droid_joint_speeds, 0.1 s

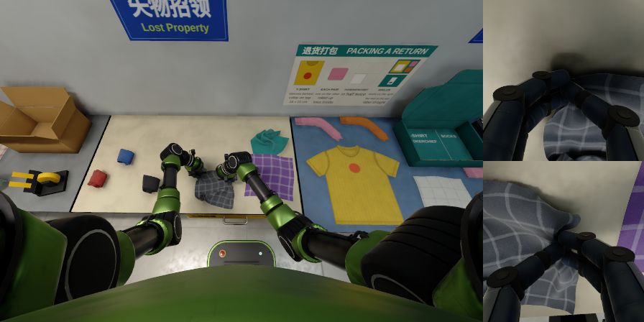R joints -32 9 78 32 -67 108, 468 63 859, 10 -7 -99, 8 -99 7, 0, tips 0 -7 146, 12 4 147, -12 4 147. L joints 10 10 69 39 -85 78, 511 230 818, 0 1 -100, 8 -100 -1, 0, tips 0 5 145, 12 -3 147, -12 -1 146. Torso joints 768. Base. Head 0 62. Camera 98 1 1754, 47 0 -88, 0 -100 0

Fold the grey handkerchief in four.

[-0.07, 0.16, -0.34, -0.04, 0.08, 0.09, 1.00, 0.000, 0.000, 0.000, 0.000, 0.000, 0.000, 0.000, 0.000, 0.000, 0.00, 0.00, 0.01, 0.00, 0.00, 0.00, 1.00, 0.000, 0.000, 0.000, 0.000, 0.000, 0.000, 0.000, 0.000, 0.000, 0.000, 0.000, 0.000, 0.00, 0.00, 0.00]
